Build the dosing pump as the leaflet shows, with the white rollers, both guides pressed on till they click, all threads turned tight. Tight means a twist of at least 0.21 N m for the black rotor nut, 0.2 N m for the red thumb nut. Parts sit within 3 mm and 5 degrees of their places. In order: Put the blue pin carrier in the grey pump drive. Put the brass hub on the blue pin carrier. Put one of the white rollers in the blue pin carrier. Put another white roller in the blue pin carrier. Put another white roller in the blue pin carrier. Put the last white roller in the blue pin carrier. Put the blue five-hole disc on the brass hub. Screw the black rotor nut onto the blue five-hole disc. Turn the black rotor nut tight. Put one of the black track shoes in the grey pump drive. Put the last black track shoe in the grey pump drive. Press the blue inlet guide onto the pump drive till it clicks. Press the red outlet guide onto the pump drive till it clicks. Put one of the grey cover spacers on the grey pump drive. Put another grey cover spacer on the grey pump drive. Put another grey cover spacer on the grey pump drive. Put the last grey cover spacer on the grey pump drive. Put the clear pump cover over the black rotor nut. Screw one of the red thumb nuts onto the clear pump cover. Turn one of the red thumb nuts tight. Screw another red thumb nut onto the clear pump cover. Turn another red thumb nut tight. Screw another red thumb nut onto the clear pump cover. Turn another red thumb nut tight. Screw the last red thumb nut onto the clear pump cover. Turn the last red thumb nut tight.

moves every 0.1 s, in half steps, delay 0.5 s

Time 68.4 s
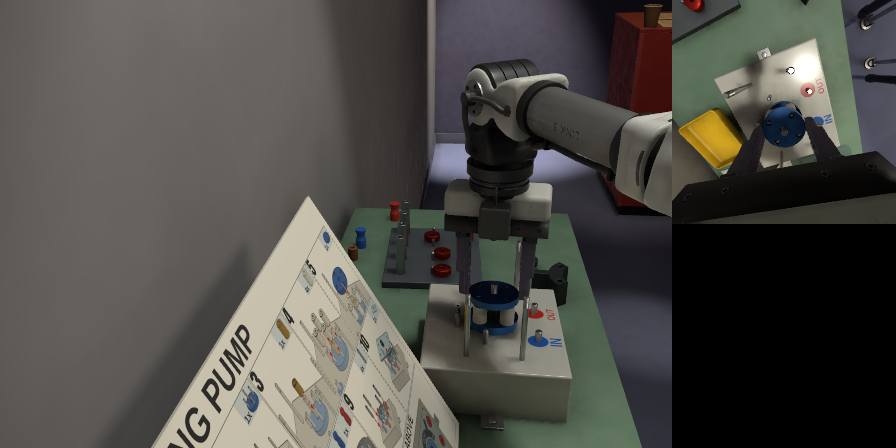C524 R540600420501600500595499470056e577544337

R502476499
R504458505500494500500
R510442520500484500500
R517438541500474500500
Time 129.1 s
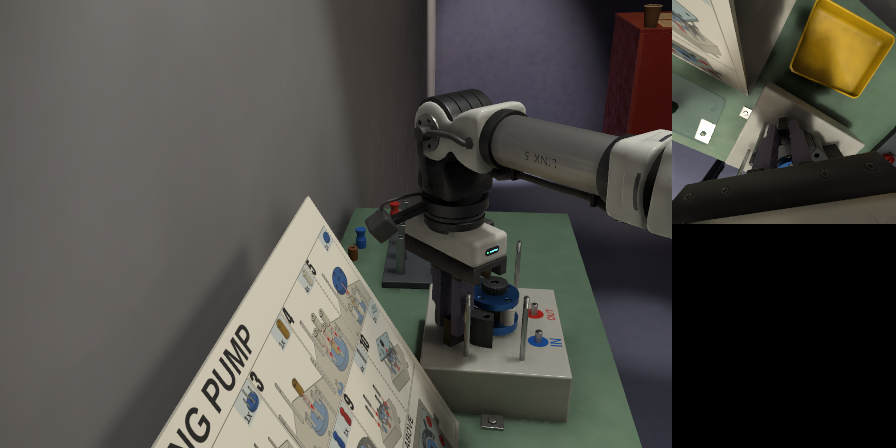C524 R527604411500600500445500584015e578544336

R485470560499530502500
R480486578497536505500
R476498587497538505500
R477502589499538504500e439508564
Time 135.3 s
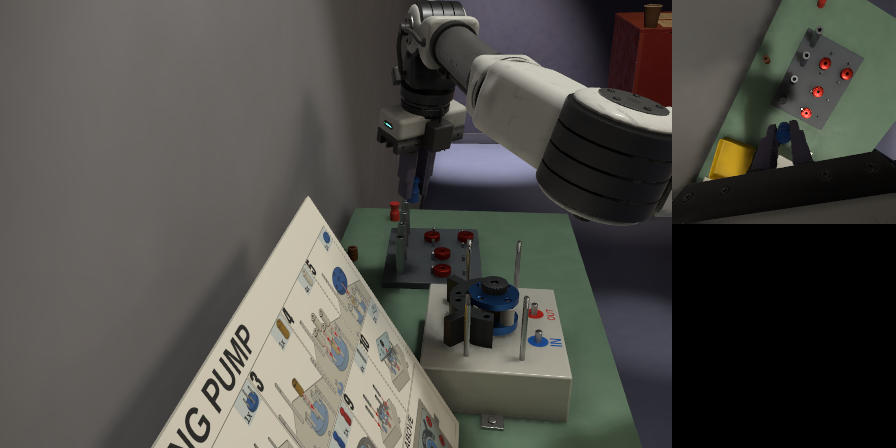C524 R523586468489598518585500552016e551543370

R545502405e574526422
R545512407e579532426
R544524411e582544430
R539542417
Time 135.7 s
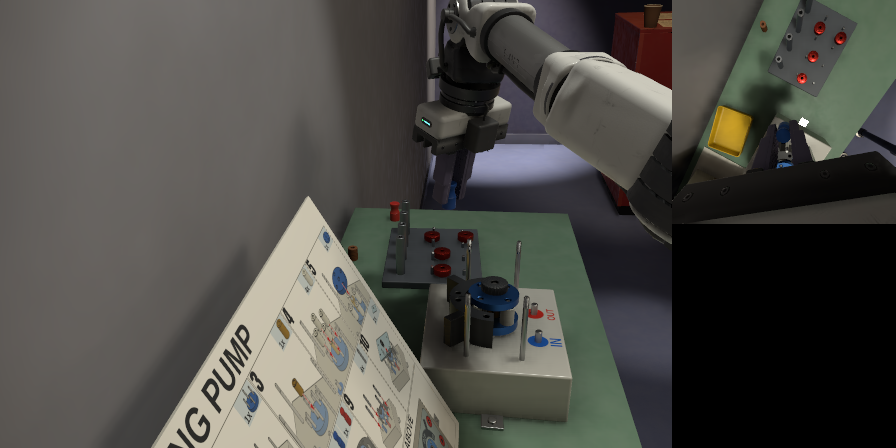C524 R533581448489598518585500552016e563542352

R534560428
R526570449
R515570471
R508558485
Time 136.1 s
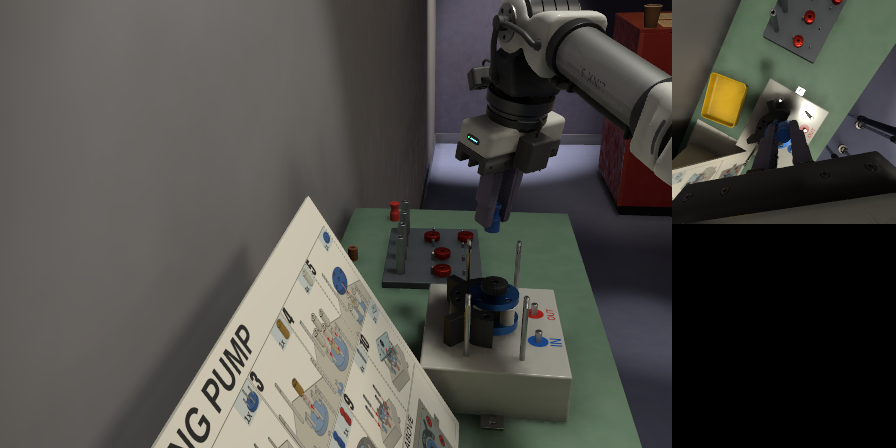C524 R542582428489598518585500552016e579548335

R504542493
R501522498
hold
R500500500501500502500
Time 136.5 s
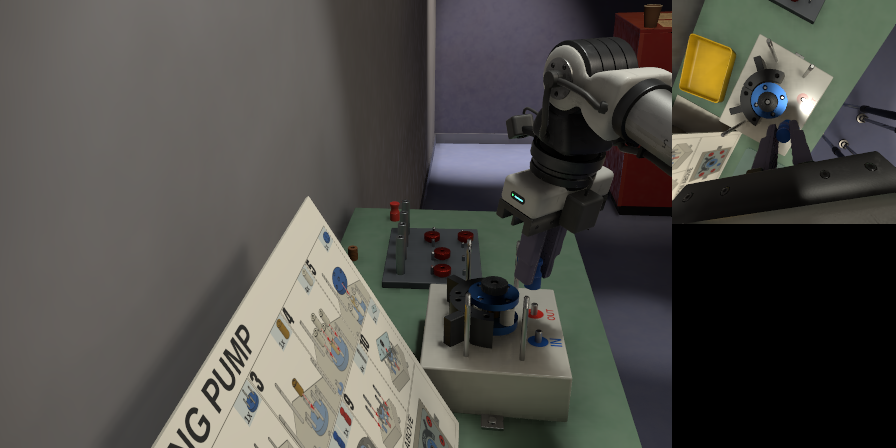C524 R550593413490598518586499552016e595560324

hold
hold
hold
R501502498
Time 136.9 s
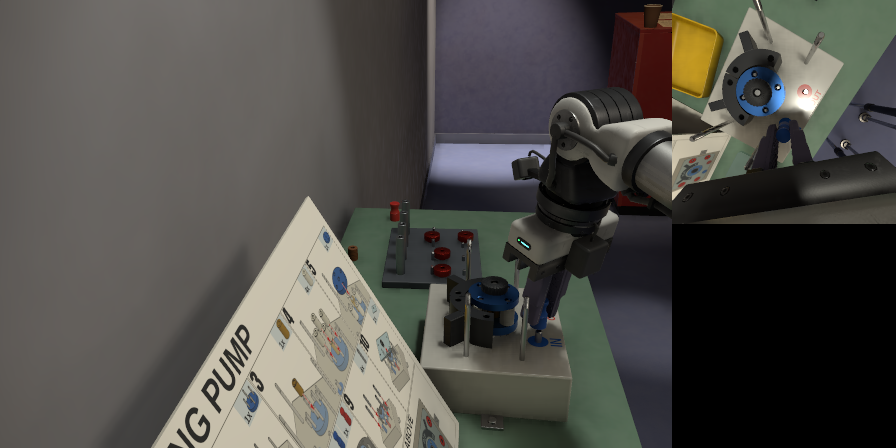C524 R551603411490598518586499552016e599565322

R501506498
R501508498
R500510500
R500510500
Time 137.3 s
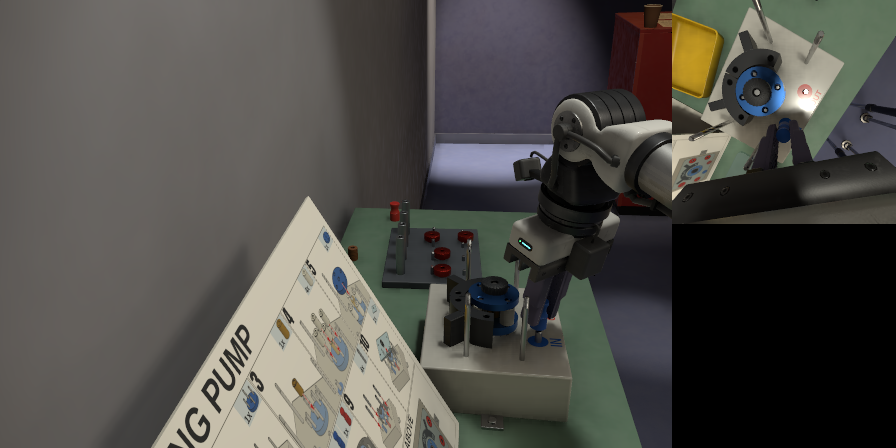C524 R551603411489598518586500552016e599566322

R500510500
R500512500
R500512500
R500510500
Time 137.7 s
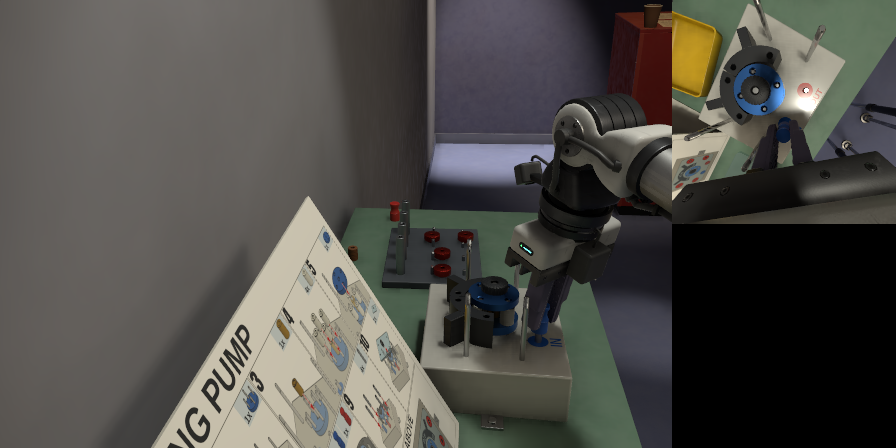C524 R551604410489598518586500552016e600566322

R500510500
R500510500
R500514500
R500518500
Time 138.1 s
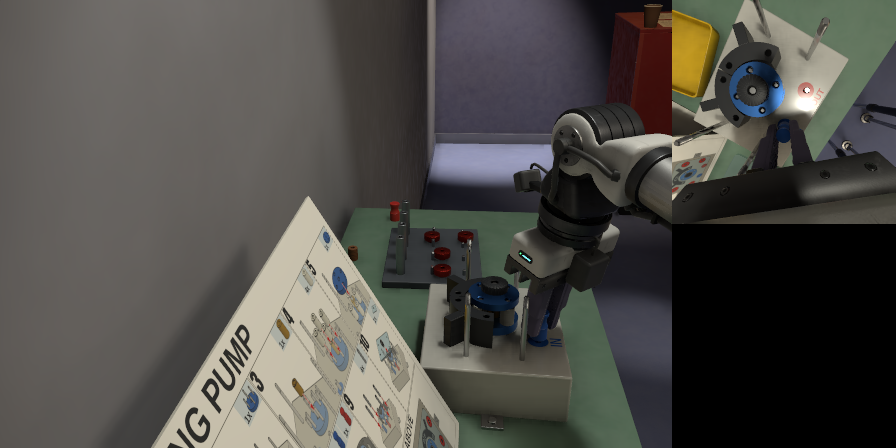C524 R551606410489598518586500552016e600567322

R500520500
hold
R498502501
hold
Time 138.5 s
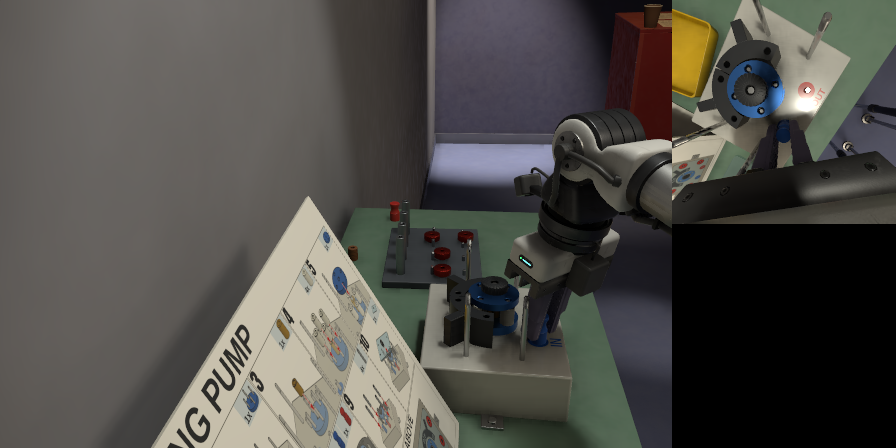C524 R551607410489598518586500552016e600568322

hold
hold
hold
hold
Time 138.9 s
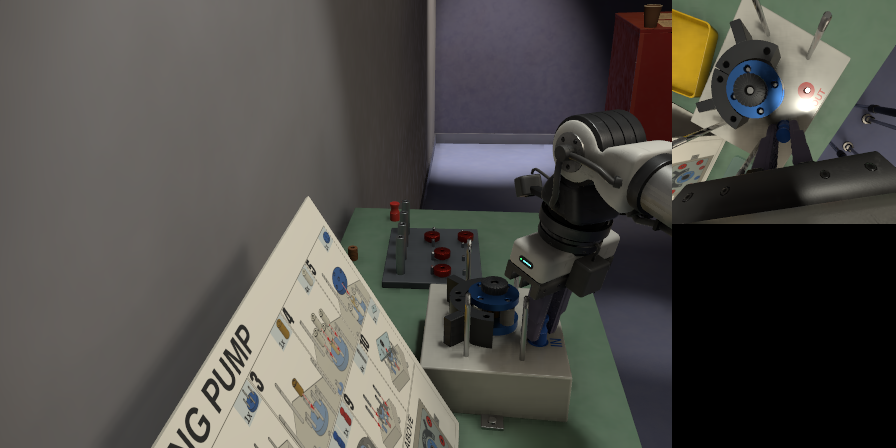C524 R551608411489598518586500552016e601568322

R499500498
R499498498
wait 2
R499496498500500500510
R499496498500500500508
hold
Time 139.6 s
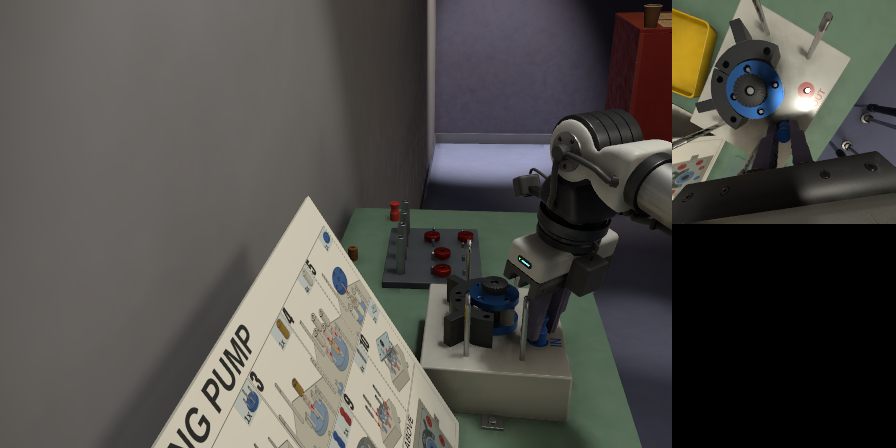C524 R551608411490598518586500552016e600568322

hold
R500500500
hold
R500490500
R500468500
R500444500498500501503
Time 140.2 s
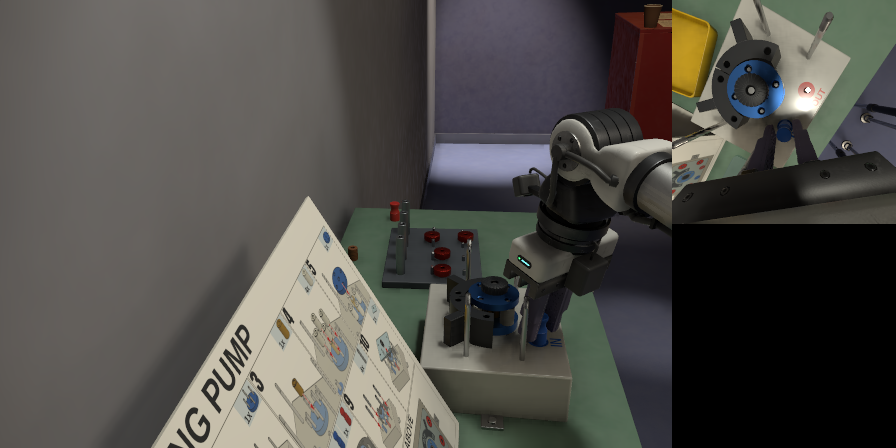C524 R551607410490598518586500552024e600568322

R500428500498500499500
R496422516497500497500
R489426542497500497500
R480442572495500497500
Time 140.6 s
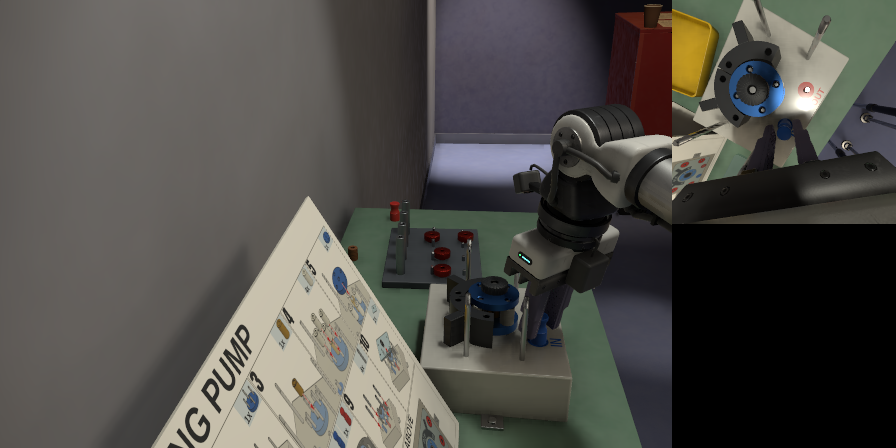C524 R551605410490598518586500552024e600567322

R477466591
R476486602498500499500
R475496606498502499500
R473500607497500497500
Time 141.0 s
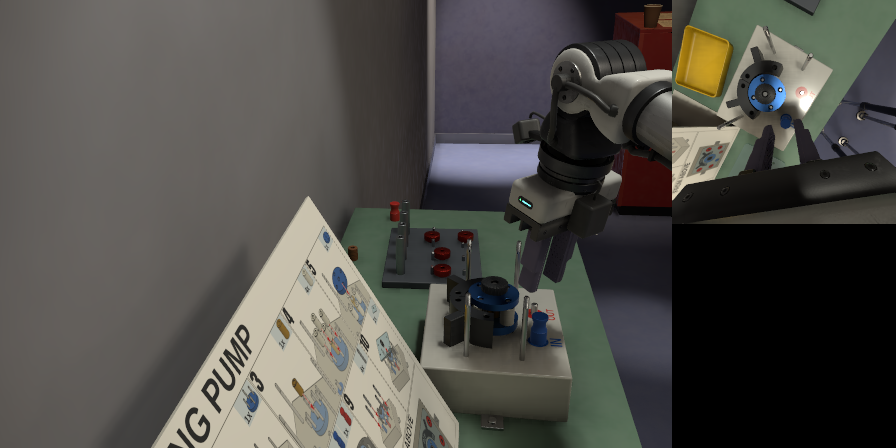C524 R551590413491598516586500552027e596558323

R473502607497500497500
R473508605498500499500
R473514605498500499500e435492603
R475520604496500499500
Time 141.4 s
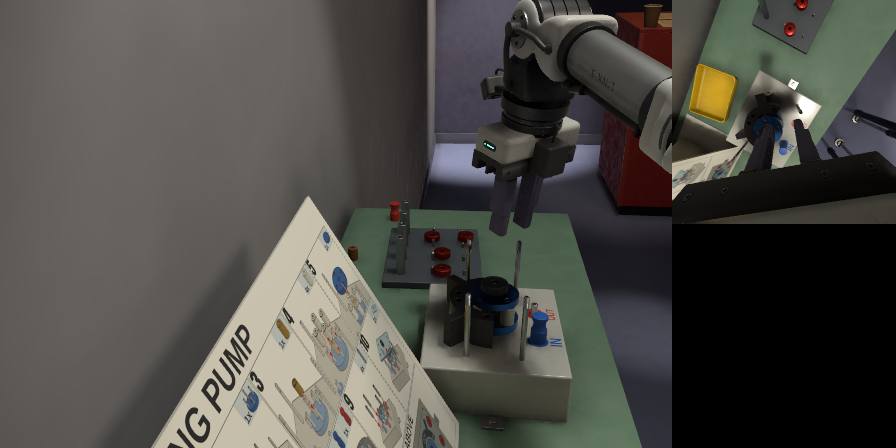C524 R546583433492599514586500552027e577545337

R475524604496500499500
R474526602498500499500
R474524602498500499500
R472526603498500499500
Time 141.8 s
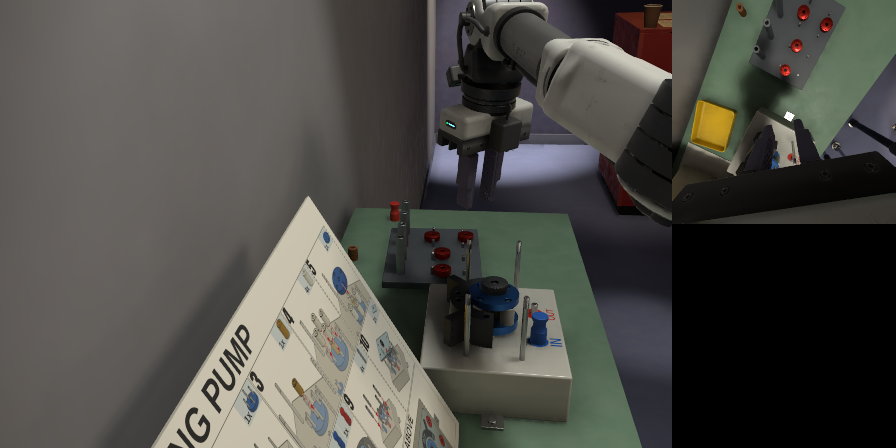C524 R540584455494599511586500552027e560538357

R472526603498500499500
R474526602498500499500
R474526602498502499500
R472528603496500499500
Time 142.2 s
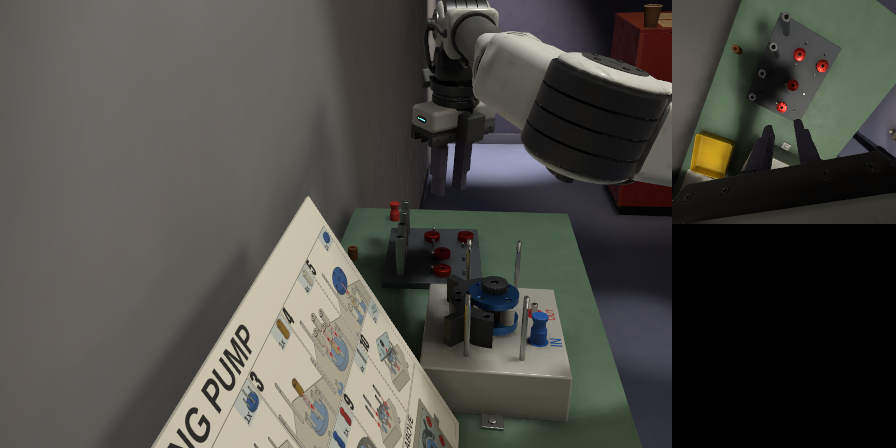C524 R535589478496600508586500552027e549538381

R472528603496500499500
R474532601498500499500
R474540596498500499500
R477552583496500499500
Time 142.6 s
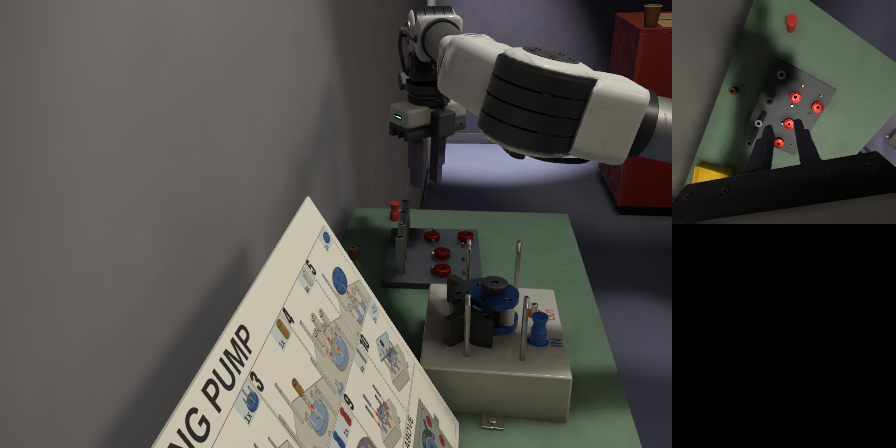C524 R530593500497600505586500552027e545540404

R484566562496500499500
R487566543
R489554528500500500500
R492534515
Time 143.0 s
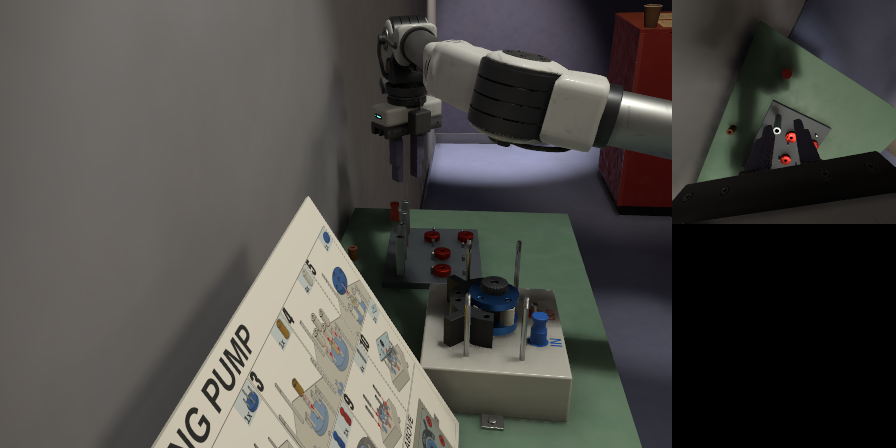C524 R524599522499600502586499552027e547545430

R497516505
hold
hold
hold
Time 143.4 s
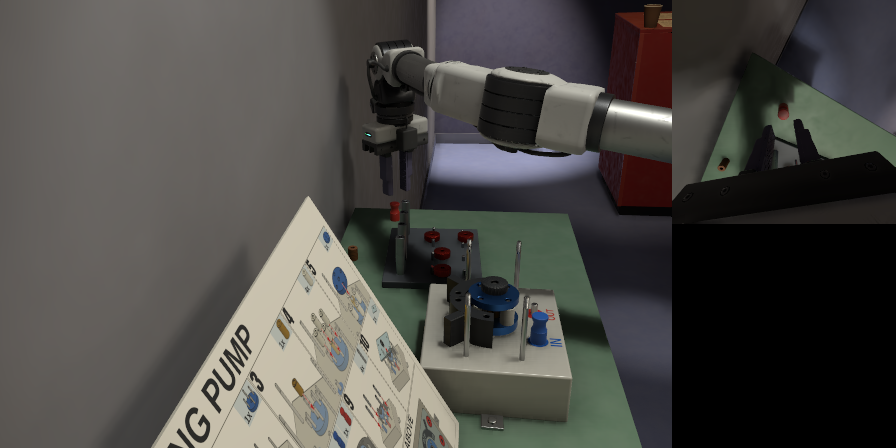C524 R521611535500600500586500552027e553553449

R498512501
R498524501
R500534500
R500532500
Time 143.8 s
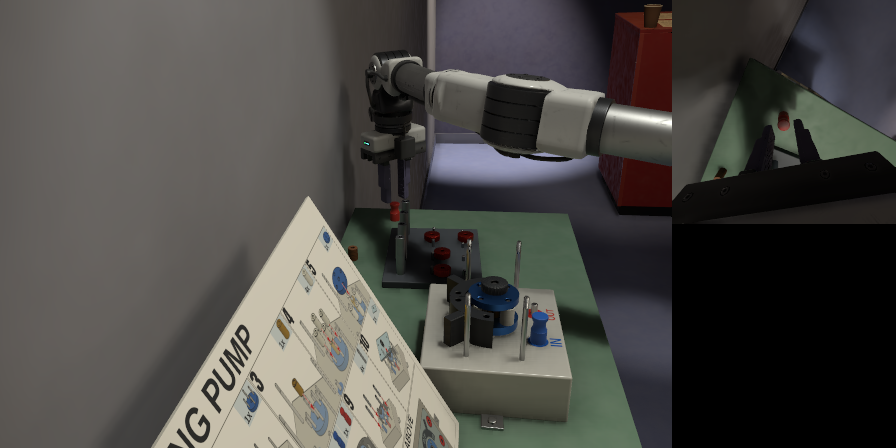C524 R521614536500600500586500552027e555555452

R500528500
R500520500
R500510500
hold
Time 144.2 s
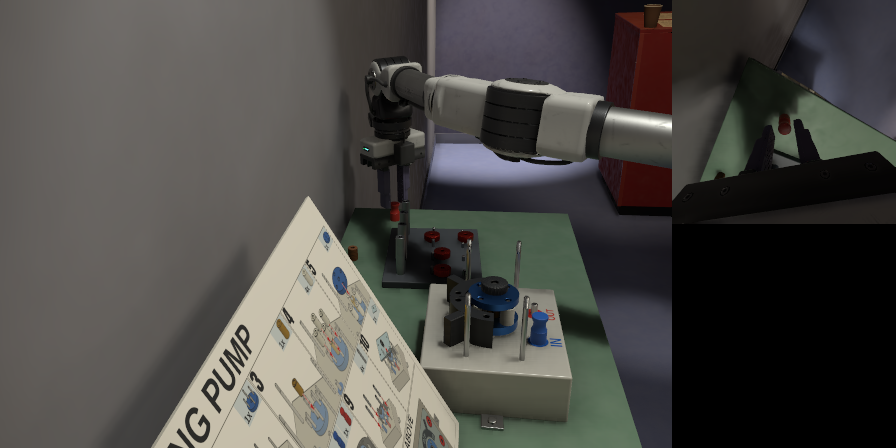C524 R520617536500600500586500552027e554557452

R500500500
hold
R500500500499502498472
hold
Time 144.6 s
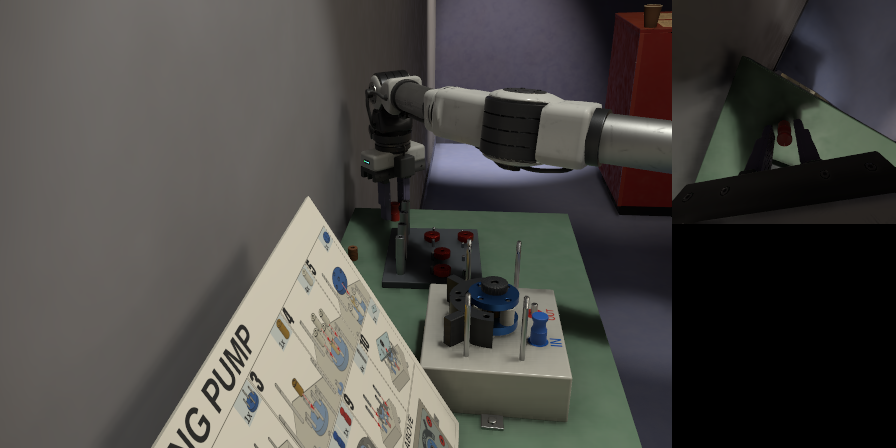C524 R520622536500600500586500552027e554560452

R500500500500500500500
hold
hold
hold
R500496500
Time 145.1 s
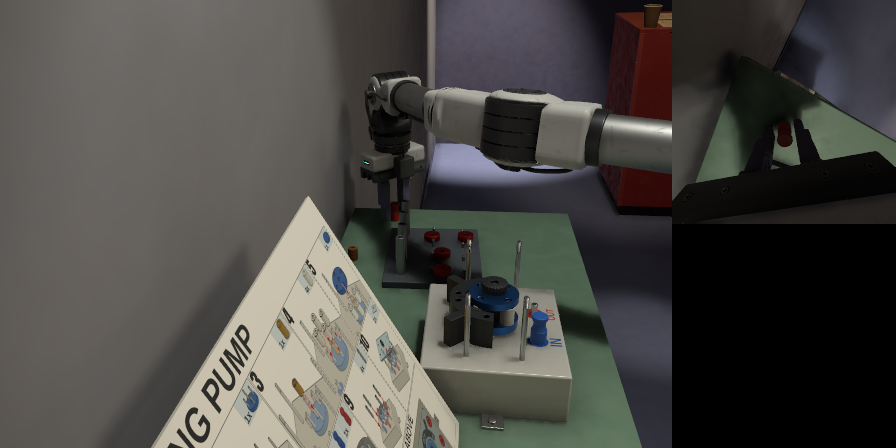C524 R520622536501600500586499551027e554560453

R501478498500498500500
R502454493498496501500
R504432478498492501500
R511418464500488500500
R515412448500486500500
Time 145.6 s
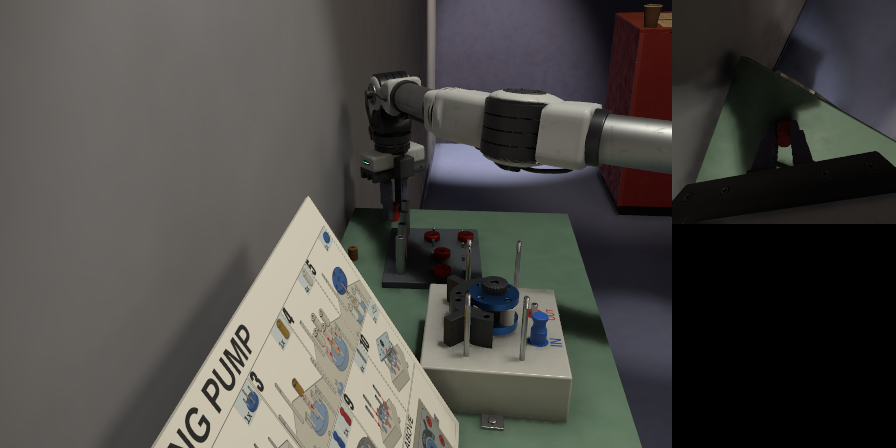C524 R520622536500600500586500551016e554560453

R518418435499484498500
R523436419499484498500
R528456405499484498500
R530470398500486500500e480478387
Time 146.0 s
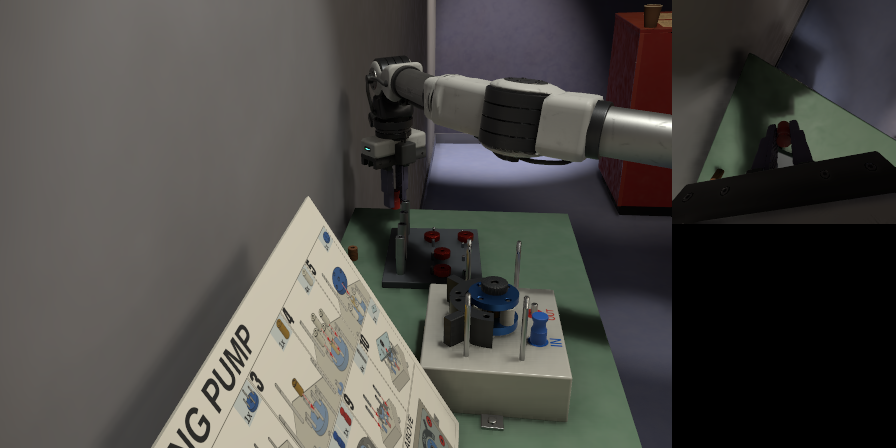C524 R521616535500600499585500553016e553555450

R530476396499486498500
R532478396499484498500
R532478396499484498500
R532478396499484498500
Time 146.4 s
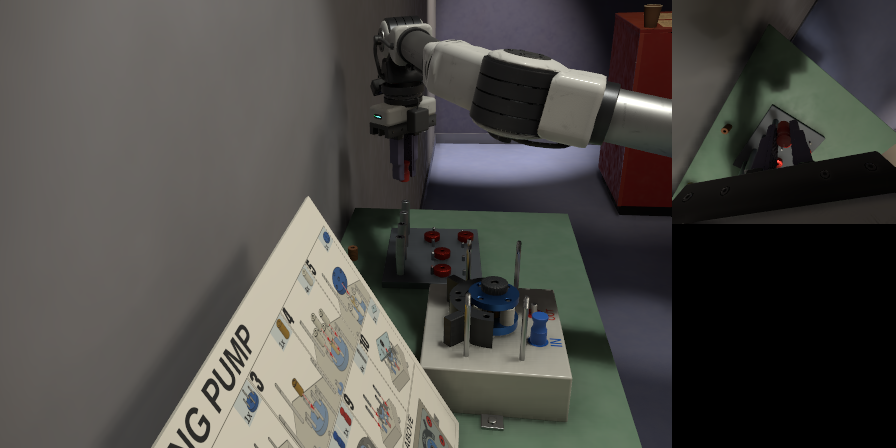C524 R525597521500600500578500563016e548544433

R531478394498484499500
R531478394498484501500
R530478396500486500500
R532478396499486498500
